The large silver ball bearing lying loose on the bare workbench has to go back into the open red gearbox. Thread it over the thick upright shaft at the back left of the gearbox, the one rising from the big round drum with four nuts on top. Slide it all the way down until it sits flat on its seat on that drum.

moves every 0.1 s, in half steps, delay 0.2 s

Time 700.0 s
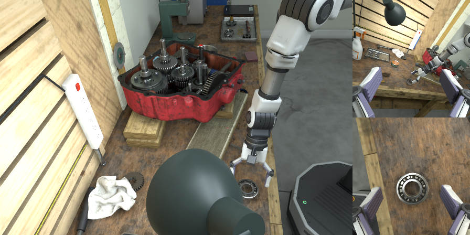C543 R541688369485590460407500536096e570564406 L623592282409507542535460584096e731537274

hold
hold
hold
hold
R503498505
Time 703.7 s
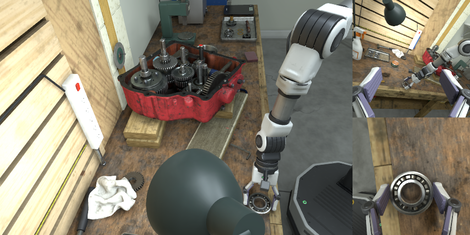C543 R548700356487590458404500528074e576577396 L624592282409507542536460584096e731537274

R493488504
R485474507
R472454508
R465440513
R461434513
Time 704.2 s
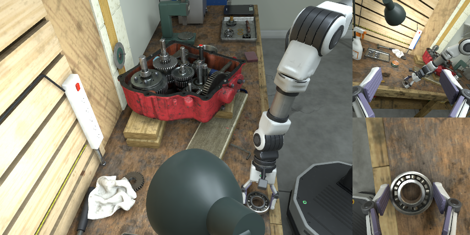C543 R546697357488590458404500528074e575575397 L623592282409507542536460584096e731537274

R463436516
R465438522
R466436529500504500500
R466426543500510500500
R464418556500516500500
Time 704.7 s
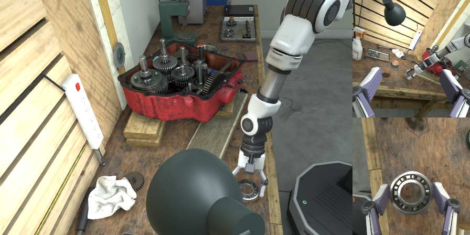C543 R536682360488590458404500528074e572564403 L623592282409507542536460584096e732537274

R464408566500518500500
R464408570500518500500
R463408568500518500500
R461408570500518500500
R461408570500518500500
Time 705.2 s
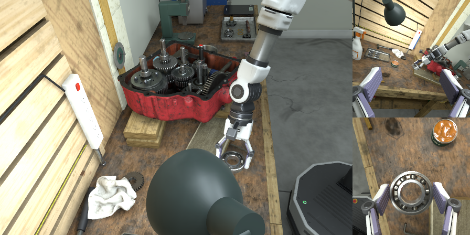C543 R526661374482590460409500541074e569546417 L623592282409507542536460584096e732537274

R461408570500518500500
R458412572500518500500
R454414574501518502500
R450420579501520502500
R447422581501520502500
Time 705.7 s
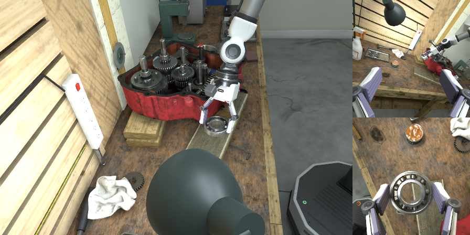C543 R516639391477590462416501554074e570530438 L623592282409507542536460584096e732537274

R442430584502522499500
R439436586502522499500
R436446590502524499500
R433454592501526502500
R431462593501528502500
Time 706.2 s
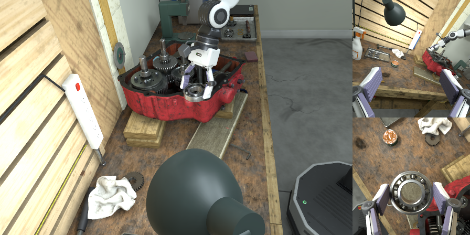C543 R501621411471590467427501568074e571524460 L623592282409507542536460584096e731537274

R428468595501528502500
R428476595501528502500
R426484596503528501500
R428492595503528501500
R427498594501528502500
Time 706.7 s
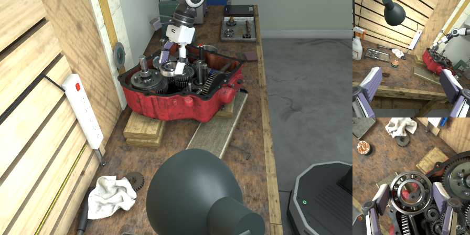C543 R483614435464590474444501583074e569529475 L623592282409507542536460584096e731537274

R425502595501528502500
R425504595501528502500
R427506591501526502500
R434504582501524502500
R451502562501518502500
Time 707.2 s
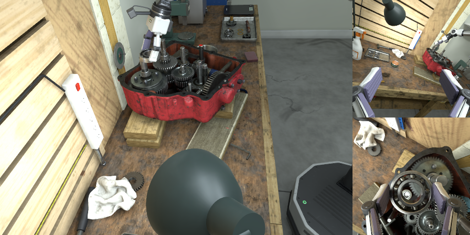C543 R464615458460590484465501594074e563541477 L623592282409507541535460584096e731537274

R470500538502512503500
R486496516
R499494506501502502500
hold
hold
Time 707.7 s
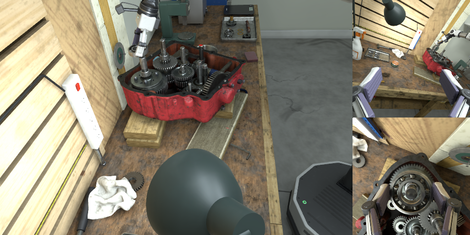C543 R454616470458590489476500597074e556558472 L623592283409507541535460584096e732537274

R506496498
R509498499
R517498501
R522502501
R520508502
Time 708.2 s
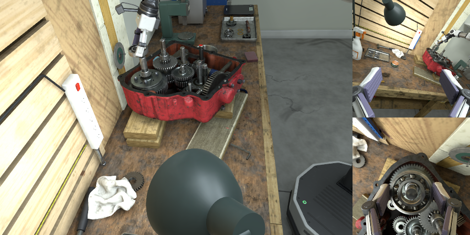C543 R454616470458590489476500597074e556558472 L623592282409507542535460584096e732537274

R514516500499500503500
R509522499498500504500
R506532498497500507500
R507542500498500508500
R508546502498500511500
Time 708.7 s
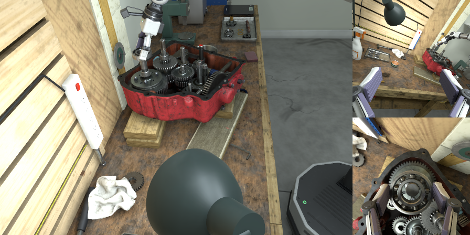C543 R457621470456589489476501597074e558553476 L623592282409507542535460584096e731537274

R509546504499500513500
R508540502498500511500
R507532500498500508500
R507520500
R507512500
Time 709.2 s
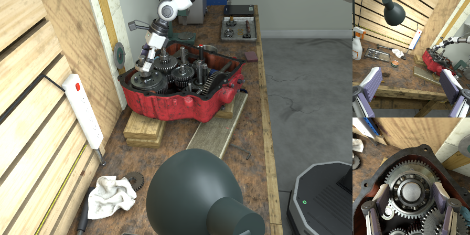C543 R457633470448584487476500597074e558555480 L623592283409507542535460584096e732537274

R504502500
R502498499
R499496498
R499498498
R499498498
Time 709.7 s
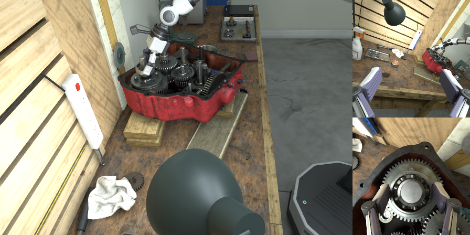C543 R457636470447584487476500597074e558556480 L623592283409507542536460584096e731537274

R501498497500500500500
R501500497501500497500
R501502497500500493500
R502506499501500490500
R503508498502500489500
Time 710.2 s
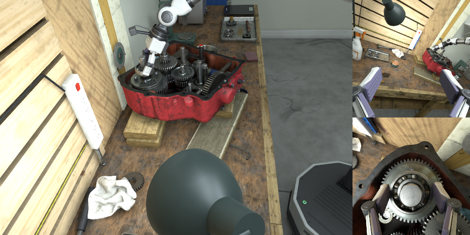C543 R457637470449585488477500597074e557558478 L623592283409507541535460584096e731537274

R506508498504500491500
R506506498502500492500
R506506498
R505504497501500497500
R506500498
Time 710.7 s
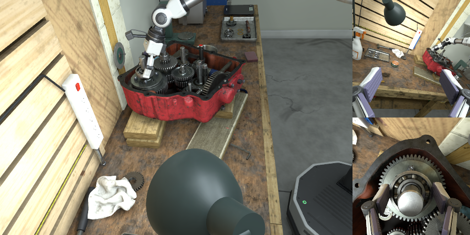C543 R456640470457590489477501597074e555564474 L623592283409507541535460584096e731537274

hold
hold
R506500498500500500522
hold
hold
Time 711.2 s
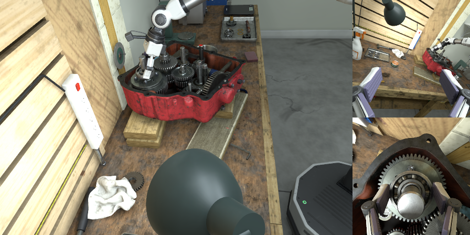C543 R456641470457590490477500597074e555565473 L623592283409507542535460584096e731537274

hold
R503490501
R503478501
R506454501500498500500
R511426502500496500500
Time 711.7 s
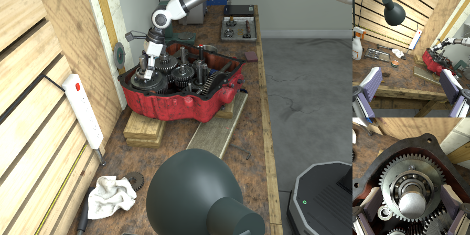C543 R457640470457590490477500597096e555565473 L623592282409507542535460584096e731537274

R519406504500494500500
R530398507500492500500
R541404509499490498500
R552412512499490498500
R550430511500492500500
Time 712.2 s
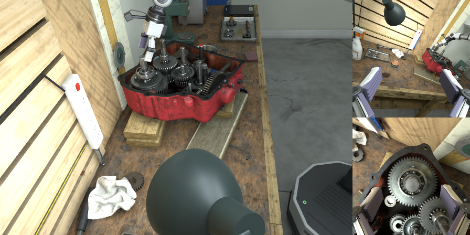C543 R460620471457590487472500596096e559552478 L623592282409507542536460584096e731537274

R539450509502494499500
R523472507501496497500
R511488502
hold
R504498500500500500500
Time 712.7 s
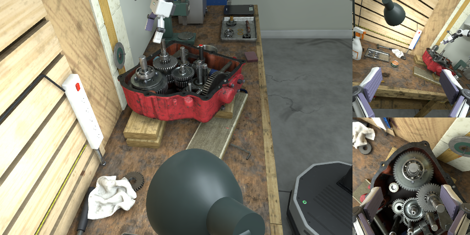C543 R469607473459590485466500594096e567539490 L623592282409507542536460584096e731537274

hold
hold
hold
hold
R503498498
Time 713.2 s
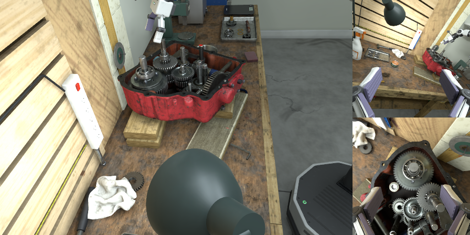C543 R469607473459590485466500594096e568539490 L623592283409507542536460584096e731537274

hold
hold
R504498500
R504498500
hold
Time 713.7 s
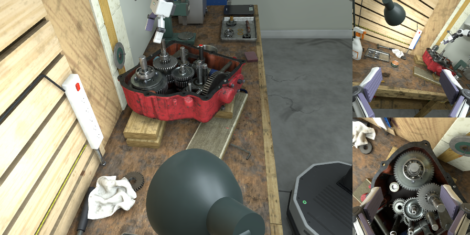C543 R469607472459590485466500594096e568539490 L623592282409507542535460584096e731537274

hold
hold
hold
hold
hold
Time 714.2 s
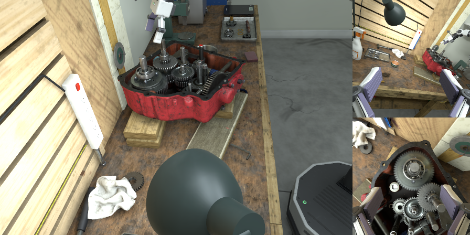C543 R469607472459590485466500594096e568539490 L623592282409507542535460584096e731537274

done
